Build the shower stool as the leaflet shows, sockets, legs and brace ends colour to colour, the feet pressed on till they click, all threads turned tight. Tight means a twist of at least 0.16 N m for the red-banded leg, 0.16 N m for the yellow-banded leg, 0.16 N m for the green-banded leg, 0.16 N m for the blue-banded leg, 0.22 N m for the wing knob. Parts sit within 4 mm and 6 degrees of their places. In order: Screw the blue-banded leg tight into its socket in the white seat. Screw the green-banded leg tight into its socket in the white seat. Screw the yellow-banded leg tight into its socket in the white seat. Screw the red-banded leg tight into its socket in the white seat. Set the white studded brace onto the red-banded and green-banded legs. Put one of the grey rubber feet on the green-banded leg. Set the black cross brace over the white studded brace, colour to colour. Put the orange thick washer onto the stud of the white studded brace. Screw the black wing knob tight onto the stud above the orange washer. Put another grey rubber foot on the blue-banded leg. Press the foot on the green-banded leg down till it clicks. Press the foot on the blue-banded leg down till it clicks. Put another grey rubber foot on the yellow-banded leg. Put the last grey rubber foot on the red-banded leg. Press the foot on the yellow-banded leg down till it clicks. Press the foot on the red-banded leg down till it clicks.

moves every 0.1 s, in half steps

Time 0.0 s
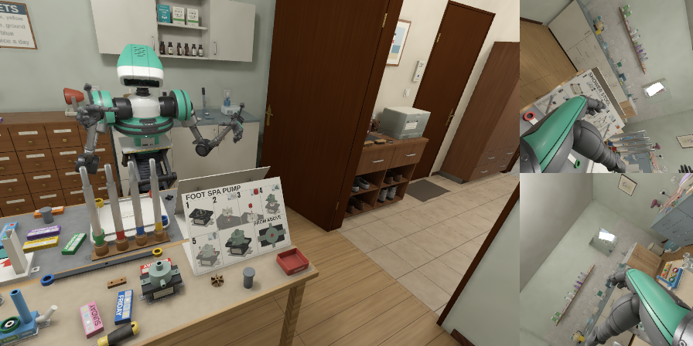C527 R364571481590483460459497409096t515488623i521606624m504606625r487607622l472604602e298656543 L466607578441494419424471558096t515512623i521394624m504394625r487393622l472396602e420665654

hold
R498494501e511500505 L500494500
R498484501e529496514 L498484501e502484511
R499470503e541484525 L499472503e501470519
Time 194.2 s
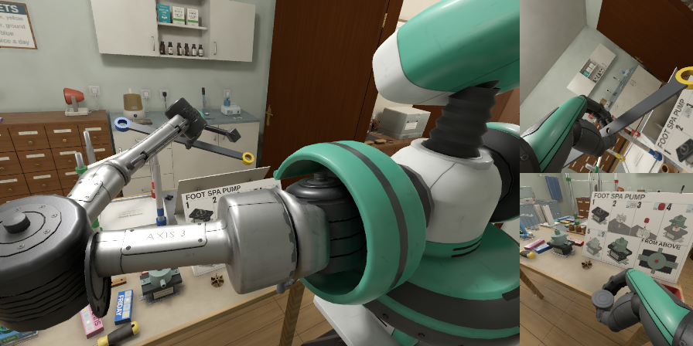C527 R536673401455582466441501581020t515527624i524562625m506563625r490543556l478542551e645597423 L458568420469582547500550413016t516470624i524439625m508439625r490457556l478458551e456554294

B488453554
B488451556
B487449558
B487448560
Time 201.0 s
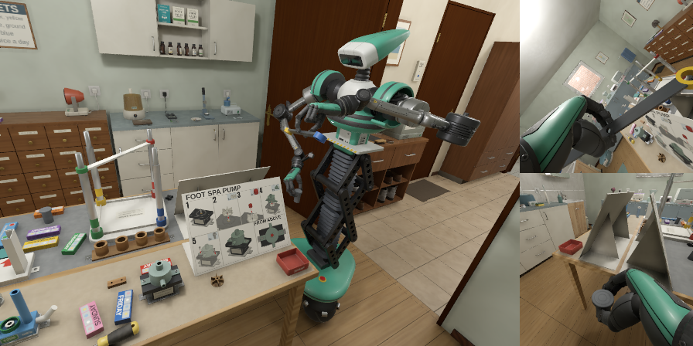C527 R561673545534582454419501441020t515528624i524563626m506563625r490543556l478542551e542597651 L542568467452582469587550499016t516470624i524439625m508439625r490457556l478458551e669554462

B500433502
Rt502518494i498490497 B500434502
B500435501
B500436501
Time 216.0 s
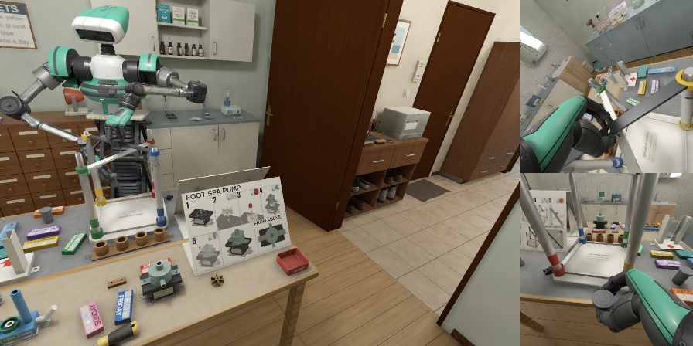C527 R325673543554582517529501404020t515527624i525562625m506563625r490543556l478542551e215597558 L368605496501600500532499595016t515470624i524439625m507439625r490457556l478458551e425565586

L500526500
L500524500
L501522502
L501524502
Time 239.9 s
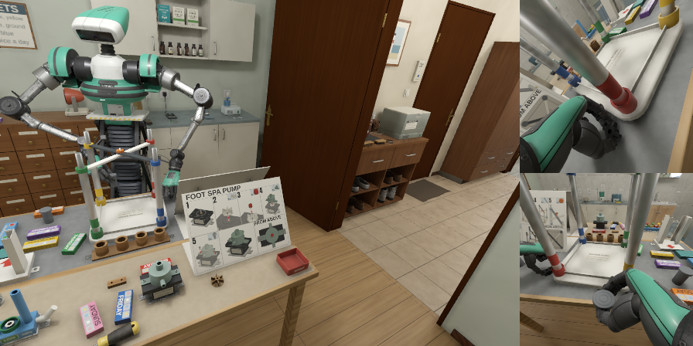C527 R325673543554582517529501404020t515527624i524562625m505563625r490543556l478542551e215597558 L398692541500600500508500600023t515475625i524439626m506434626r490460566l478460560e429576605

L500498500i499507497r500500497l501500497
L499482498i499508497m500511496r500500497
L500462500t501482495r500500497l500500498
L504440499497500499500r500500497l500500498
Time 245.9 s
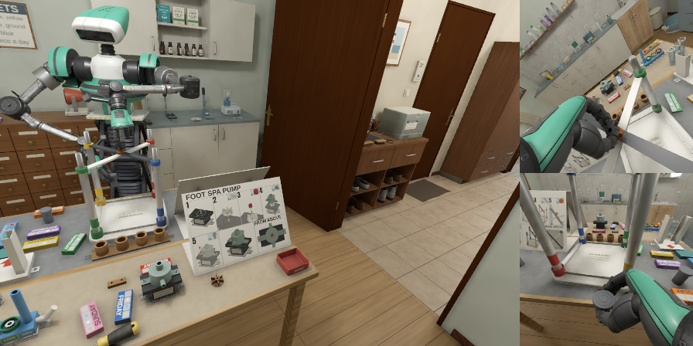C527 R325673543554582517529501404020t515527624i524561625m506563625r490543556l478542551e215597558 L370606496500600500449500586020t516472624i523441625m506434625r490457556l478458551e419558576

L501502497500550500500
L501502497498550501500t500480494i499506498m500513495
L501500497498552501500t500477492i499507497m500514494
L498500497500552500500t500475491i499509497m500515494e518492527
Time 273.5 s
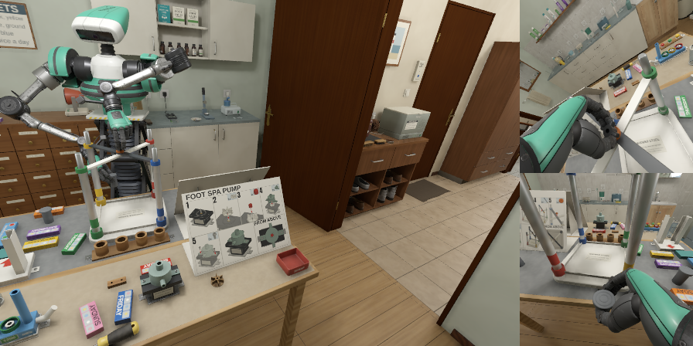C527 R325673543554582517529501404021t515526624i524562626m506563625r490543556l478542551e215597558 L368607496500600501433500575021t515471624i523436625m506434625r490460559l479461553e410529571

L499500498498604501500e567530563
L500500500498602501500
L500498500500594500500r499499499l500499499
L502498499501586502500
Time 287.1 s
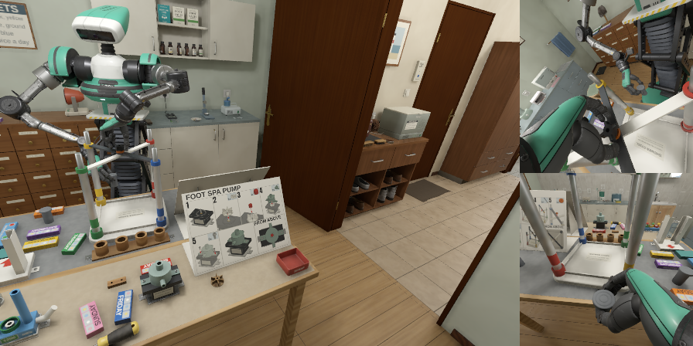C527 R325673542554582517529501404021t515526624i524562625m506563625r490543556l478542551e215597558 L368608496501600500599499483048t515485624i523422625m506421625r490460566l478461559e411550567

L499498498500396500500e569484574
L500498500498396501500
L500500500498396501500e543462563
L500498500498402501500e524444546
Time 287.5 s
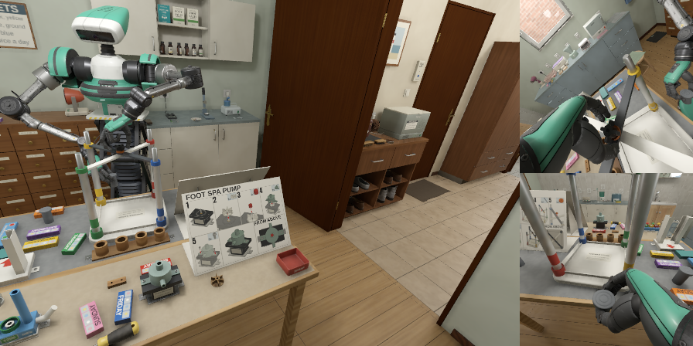C527 R325673543554582517529501404021t515526624i524562625m506563625r490543556l478542551e215597558 L368608496501600501584499554048t515485624i523422625m506421625r490460566l478461559e422546580

L500498500498414501500
Rt501514497m500495499 L500498500498424501500
L500498500498426501500e500480507
L500500500500422500500e502508499
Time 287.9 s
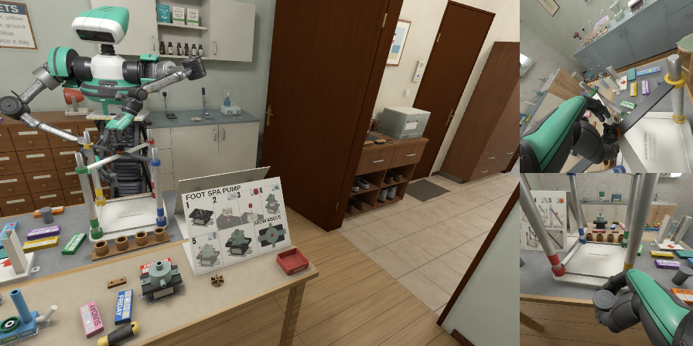C527 R325673543554582517529501404021t515526624i524562625m506563625r490543556l478542551e215597558 L367608496500600500542500591048t515485624i523422625m506421625r490460566l478461559e423537584

L502500499500418500500
L502498499500410500500
L501498497500402500500
L499498498500396500500
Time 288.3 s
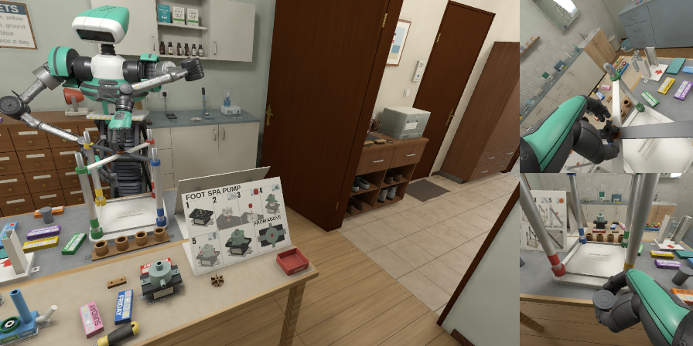C527 R325673543554582517529501404021t515526624i524562625m506563625r490543556l478542551e215597558 L368608496499600500481499598048t515485624i523422625m506421625r490460566l478461559e421538580

L502500499500396500500e445490436
L501500502502396499500
L501500502502396499500
L499500503502396499500e423500436
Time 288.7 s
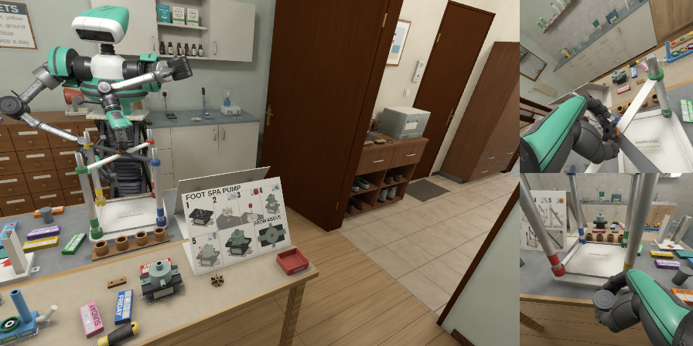C527 R325673542554582517529501404021t515526624i524562625m506563625r490543556l478542551e215597558 L368608496499600499420499560048t515485624i523422625m506421625r490460566l478461559e409537567

L501500502503396498500
L499498503502396499500e428512450
L498500504503396501500e432518457
L499500503502396499500e428500464
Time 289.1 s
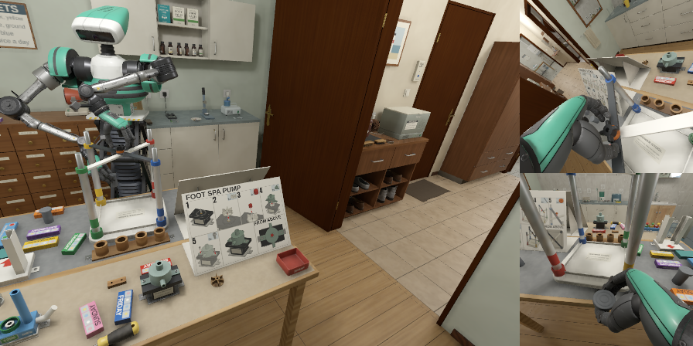C527 R325673542554582517529501404021t515526624i524562625m506563625r490543556l478542551e215597558 L368608496499600499400499491048t515485624i523422625m506421625r490460566l478461559e395539557

L499500503502404499500e431490472
L499498503500438500500
L498498501500476500500
L501500502
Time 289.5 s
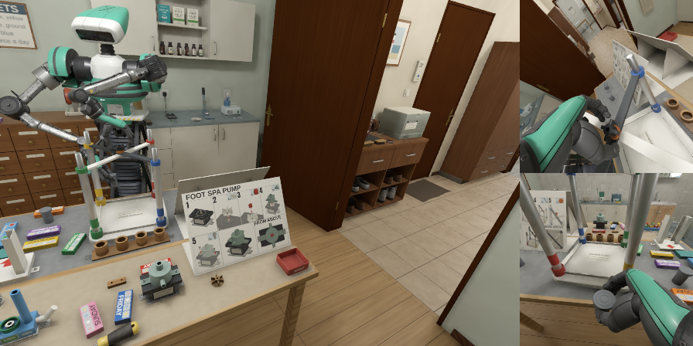C527 R325673542554582517529501404021t515526624i524562625m506563625r490543556l478542551e215597558 L368608496500600500415500447048t515485624i523422625m506421625r490460566l478461559e386538553

hold
hold
hold
L502500499t500495500i500505500m500505500
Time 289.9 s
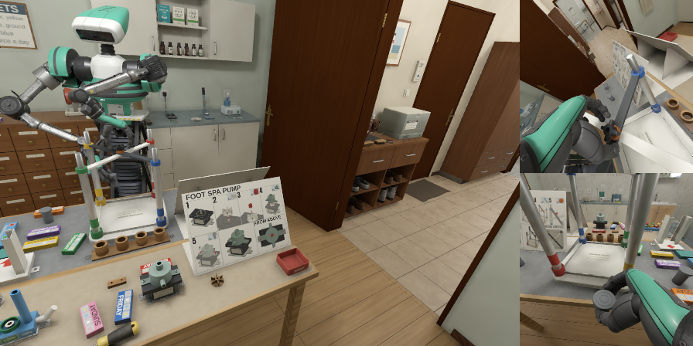C527 R325673543554582517529501404021t515526624i524562625m506563625r490543556l478542551e215597558 L368608496500600500415500448048t515485624i523422625m506422625r490460566l478461559e386538553

L504500499500498500500
Lt500495500i500505500m500505500
L501500502t500496500i500504500m500505500
Lt500496500i500504500m500505500
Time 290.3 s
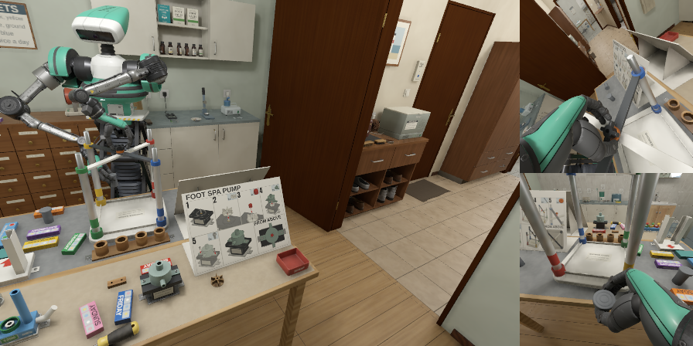C527 R325673543554582517529501404021t515526624i524562625m506563625r490543556l478542551e215597558 L369608496500600500415500447035t515479625i523429625m506429625r490460566l478461559e386538553

Lt500496500i500504500m500505500
Lt500495500i500504500m500505500
Lt500495500i500504500m500505500
Lt500495500i500505500m500506500
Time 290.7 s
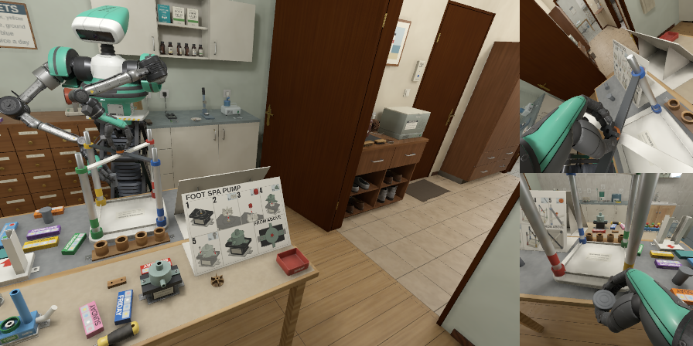C527 R325673543554582517529501404021t515526624i524562625m506563625r490543556l478542551e215597558 L369608496500600500415500447026t515474625i523433625m506434626r490460566l478461559e386538553

Lt500496499i500501500m500502499
Lt501486496i499505498m500506497r500500498l501500498
L500500500500506500500t502477492i499510497m499510495r500500497
L500500500500540500500t502475491i499512496m499512495r500500497l501500497e514478510
L502498499500580500500i499513496m499513495r500500497
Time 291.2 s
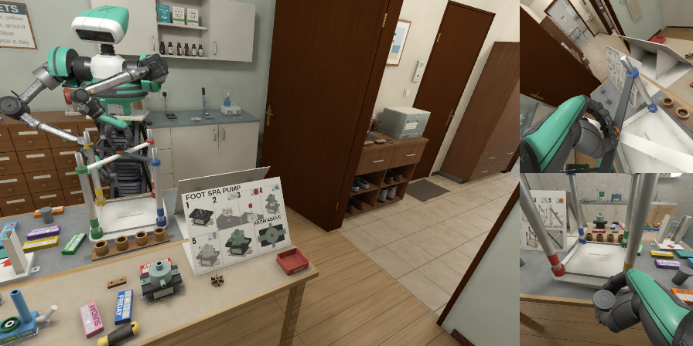C527 R325673542554582517529501404021t515526624i524562625m506563625r490543556l478542551e215597558 L369608496500600500407500463021t516471624i523434625m506435625r490460563l479461557e387537554

L502498499500602500500r500500497l500500498
L502498499500604500500r500500497l500500498e557466538
L499498498500604500500t502476492m499512495r500500497l500499498
L499498498500604500500e564476548
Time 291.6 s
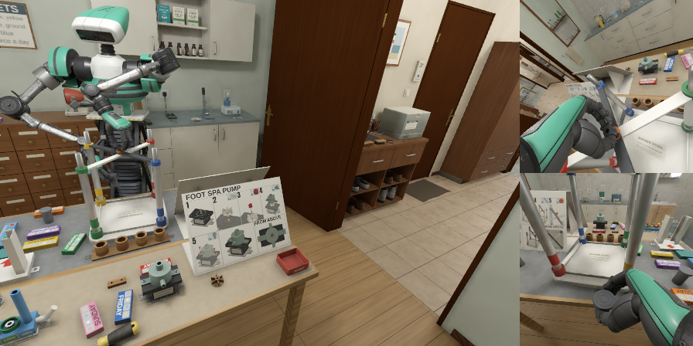C527 R325673543554582517529501404021t515526624i524562625m506563625r490543556l478542551e215597558 L369608496500600500404500527021t516471624i523435625m507436625r490460560l479460554e398530561

L499498498501604502500r500499497l500499498
L499498498501604502500e569492560
L500500500498604501500
L500500500498604501500r500499499l500499498e571526566
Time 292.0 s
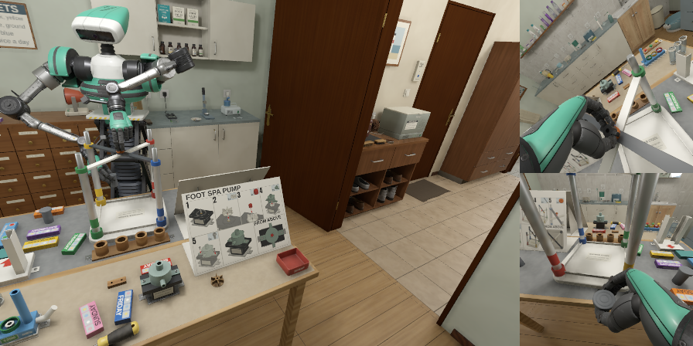C527 R325673543554582517529501404021t515526624i524562625m506563625r490543556l478542551e215597558 L368608496500600500456500590021t516472624i523435625m506436625r490459557l478459552e412529573

L500500500500604500500
L500500500500602500500
L500500500499592503500t501476491r499499499
L502500499499582503500
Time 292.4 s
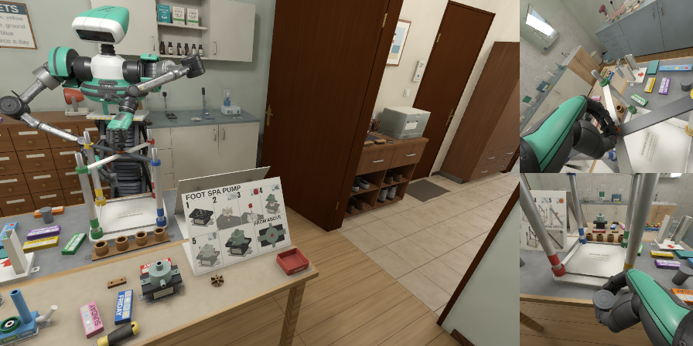C527 R325673543554582517529501404021t515526624i524562625m506563625r490543556l478542551e215597558 L368608496500600500524500597021t516471624i523435625m506436625r490458556l478458551e422534583

L501498497501576502500
L499498498501574502500e512548504
L499500498499576503500e510576493
L501502502501582502500
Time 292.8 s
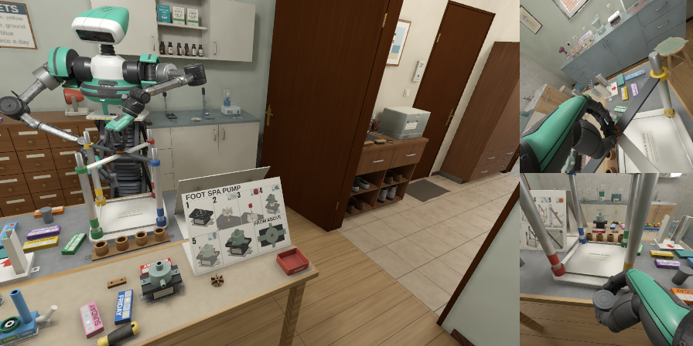C527 R325673543554582517529501404021t515526624i524562625m506563625r490543556l478542551e215597558 L368608496500600500570500571021t516471624i523435625m506436625r490458556l478458551e425544584

L503500501500592500500
L498500501500600500500
L498500501500604500500
L498500501500606500500
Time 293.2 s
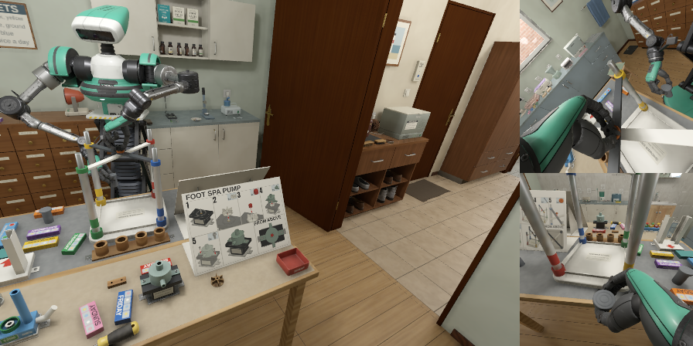C527 R325673543554582517529501404021t515526624i524562625m506563625r490543556l478542551e215597558 L368608496500600500600500510021t517471624i523434625m506437625r490458556l478458551e419552575

L499500503500606500500
L499500503502600499500t498476492r500499500e417504428
L501500502502586499500
Rt502514496i499493498m500494497 L501500502502572499500e429490452
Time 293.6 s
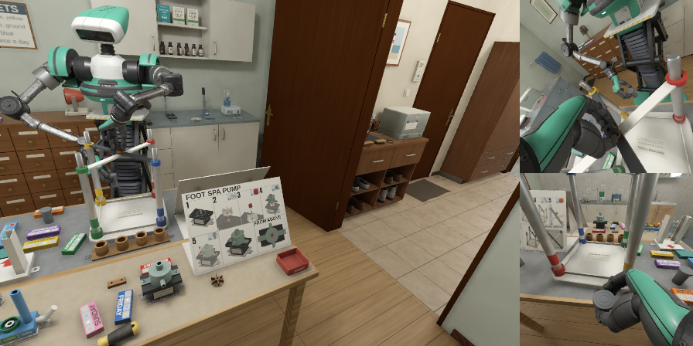C527 R325673542554582517529501404021t515526624i524562625m506563625r490543556l478542551e215597558 L368608496499600500585501447021t519471624i522433625m506438625r490457556l478458551e403554561

L502500503499560498500t495477492i500515496m499509496
L502498503499544498500
L504498502500524500500
L503500501t492477492i500515496m500507497
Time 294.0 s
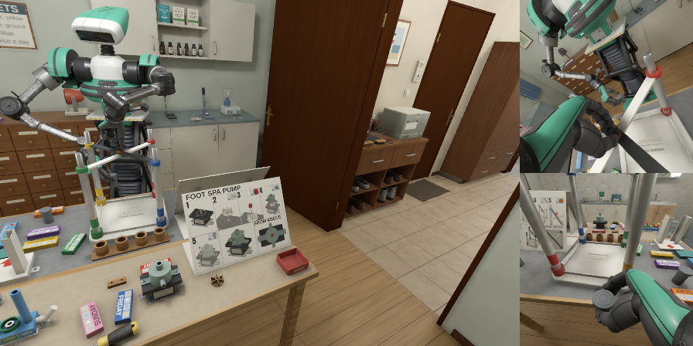C527 R325673542554582517529501404021t516526624i525562625m506563625r490543556l478542551e215597558 L368608496499600500569501428020t519471624i523431626m505440624r490457556l478458551e395553556

Lt491477491i499518494
Lt495477492i498519494m500506498
L497500499499508498500
L497498499499520498500
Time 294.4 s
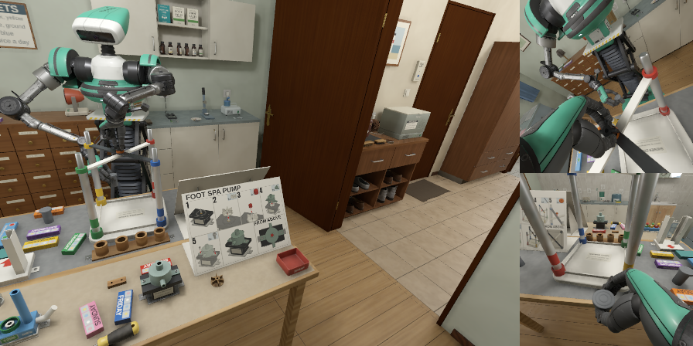C527 R325673543554582517529501404021t516526624i525562625m506563625r490543556l478542551e215597558 L368608497500600500567500425019t517470624i525432626m506441624r490457556l478458551e395553556

L497498499500524500500
L497500499500516500500
Lt493476491
hold
Li497519494m501504499
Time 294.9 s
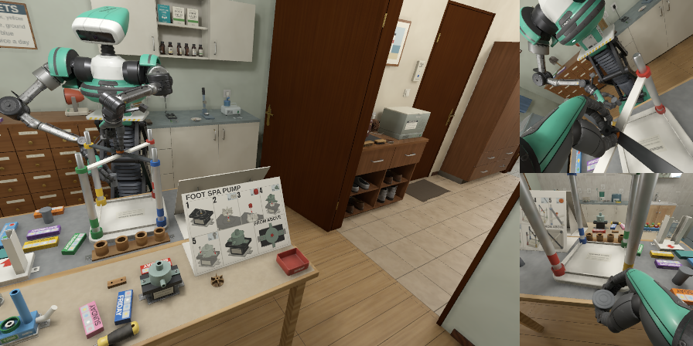C527 R325673543554582517529501404021t516526624i525562625m506563625r490543556l478542551e215597558 L368608497500600500560500420018t518470624i525432626m505442624r490457556l478458551e392553554

L499500498500510500500
L499500498500522500500
L497500499500526500500t491477491
L497500499
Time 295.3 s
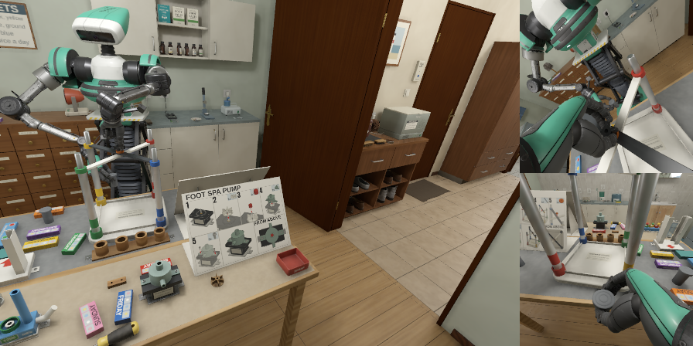C527 R325673543554582517529501404021t516526624i525562625m506563625r490543556l478542551e215597558 L368608496500600500552500414015t518468624i524438624m506440625r490457556l478458551e389553553

Lt491477491i498512496m500509497
Li499505499m500511496
hold
Rt500514497i498493498m500495498 L498500501500500500500t494488496i499503499m500506498
L498500501500494500500t499499500i500501500m500501500
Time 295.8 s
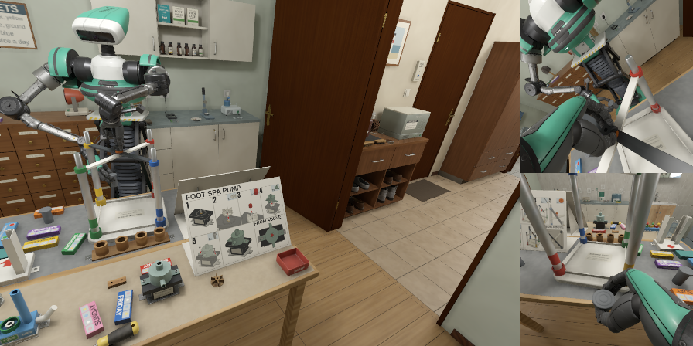C527 R325673543554582517529501404021t516526624i525562625m506563625r490543556l478542551e215597558 L368608496499600500550500413012t518468624i524442624m506439625r490457556l478458551e389553553

L498500501499488498500t500501500i500499500m500499500
L498500501499484498500t500501500i500498500m500498500
L498500501500486500500t499501500i500497500m500498500
Lt499502499i500496500m500497500
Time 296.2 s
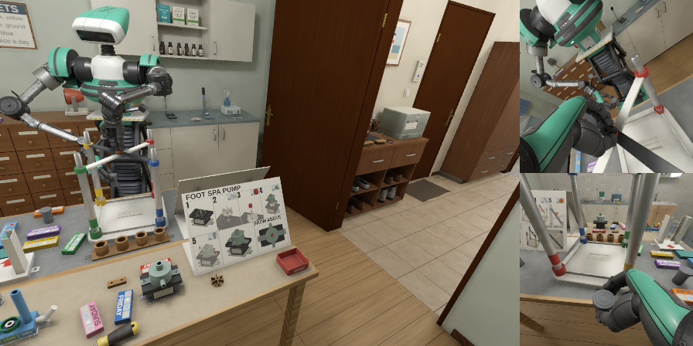C527 R325673543554582517529501404021t516526624i524562625m506563625r490543556l478542551e215597558 L368608497500600500558500419015t518470624i524442623m506437625r490457556l478458551e392553554

L497490499t498509500i501488501m501489500r500501502l500501501
L497468499500498500500t498514500i501478502m501482500r500502506l501502505e500480500
L499448498497494499500t498513500i501474501m501481499r500501504l500501504e511468509
L503438501489488498500i498478500m500487499r500503504l500500504
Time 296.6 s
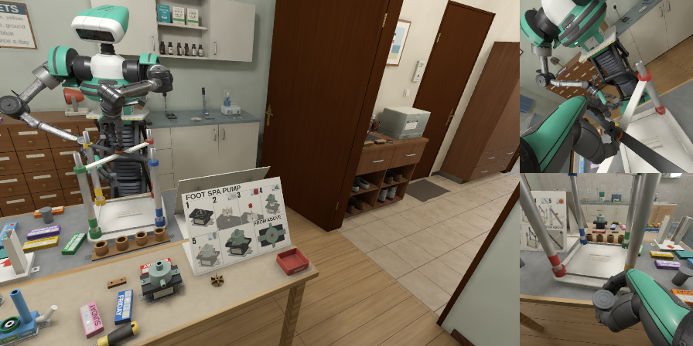C527 R325673542554582517529501404021t516526624i524562625m506563625r490543556l478542551e215596558 L368601496500600498561499421051t516484624i525417625m507417624r490459561l478460555e393550555

L509452503482480498500t499503500i498496500m500499500r500502504l500501504
L515466504477474498500i499505501m500504501
L518484505476472500500i500508501m500505501l501501503
L519490507476470500500r500499501
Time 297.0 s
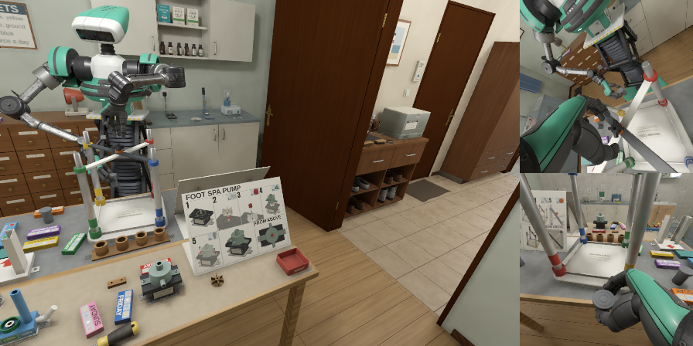C527 R325673543554582517529501404021t516526624i524562625m506563625r490543556l478542551e215597558 L371595496503598482574486434051t515485624i524420625m506420625r490461565l478461559e406546563

L520494508477468501500r500499501
L523500509479466505500e558494557
L526504509480466506500r500500501e552498556
L528508513482466505500
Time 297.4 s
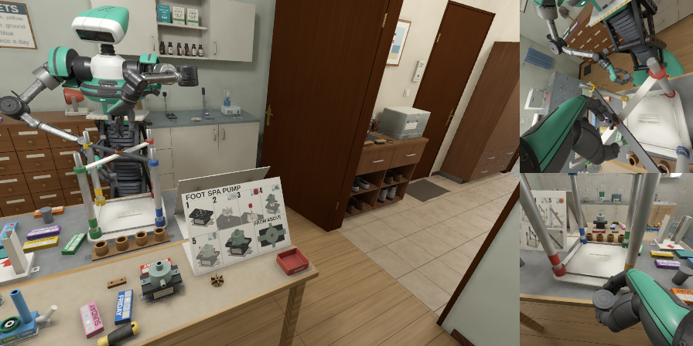C527 R325673543554582517529501404021t516526624i524562625m506563625r490543556l478542551e215597558 L376595498507595469588479457050t515485624i524421625m506420625r490460566l479461560e418545574

L532512515483468507500
L533516516484468508500
L534520515484466508500
L536524517484466508500
